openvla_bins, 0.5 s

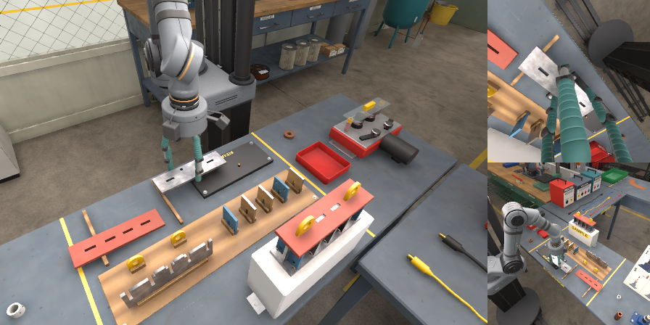R -149 10 748, -9 72 69, -63 -58 52, 79. Base. Camera 595, 6 -70 -71

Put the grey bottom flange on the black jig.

197 107 162 131 134 129 129 128 128 128
